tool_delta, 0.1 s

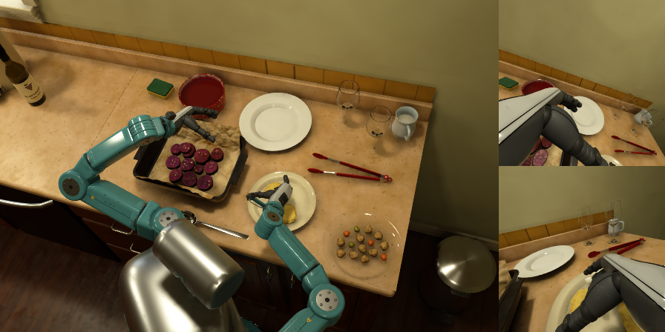R -89 1367 767, -41 63 66, 85 1 52, 72, tips 15 -12 123, 15 105 124, 7 44 74. L -244 1122 848, 84 53 -11, 1 -23 -97, 96, tips 15 12 123, 21 -106 124, 4 -106 125. Camera 1421, -10 84 53, 99 12 0

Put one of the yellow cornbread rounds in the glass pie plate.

R500499501500499499499t500500500i500500501m500500500 L500500500
